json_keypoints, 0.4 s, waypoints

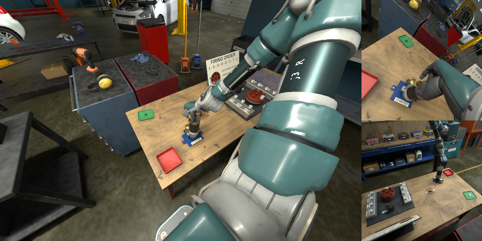R 416 -349 1061, -1 0 -100, 99 -11 -1, 13, tips 15 27 124, 15 67 126, 7 43 74, -10 40 66, -22 39 59. Base. Head -38 50. Camera 113 -52 1552, 50 -39 -77, -62 -79 0
{"arm": {"points": [416.3, -348.9, 1180.8, 399.2, -347.0, 1060.9, 432.1, -350.6, 1060.7], "thumb": [14.5, 27.0, 124.4], "index": [15.1, 67.1, 125.5], "middle": [6.6, 43.1, 73.7], "ring": [-9.6, 40.1, 65.7], "little": [-21.6, 39.4, 59.2]}, "base": [0.0, 0.0, 0.000], "head": [-0.664, 0.874]}

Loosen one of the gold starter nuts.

{"arm": {"points": [415.9, -348.8, 1179.8, 406.5, -335.4, 1059.8, 425.8, -362.7, 1059.9], "thumb": [14.7, 26.5, 124.4], "index": [14.9, 67.1, 125.4], "middle": [6.5, 43.3, 73.7], "ring": [-9.6, 40.1, 65.8], "little": [-21.5, 39.4, 58.8]}, "head": [-0.661, 0.873]}
